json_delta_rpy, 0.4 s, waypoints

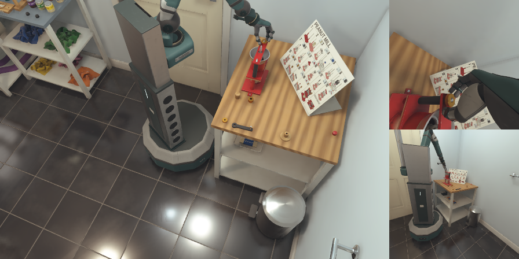R 438 -294 1006, -8 -37 -93, 98 -17 -2, 35, tips 15 22 124, 24 72 125, 6 72 125. Base. Camera -533 -1038 2125, 28 43 -86, 78 -62 -6

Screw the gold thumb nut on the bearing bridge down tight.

{"arm": {"position": {"x": 0.0, "y": 0.1, "z": -0.1}, "grip": 0.10, "thumb": {"thumb_x": 0.1, "thumb_y": 8.2, "thumb_z": 0.0}, "index": {"index_x": 0.0, "index_y": -5.0, "index_z": 0.0}, "middle": {"middle_x": 0.0, "middle_y": -6.2, "middle_z": 0.1}}, "base": {"forward": 0.1, "left": 0.0, "turn_left": 0.0}}
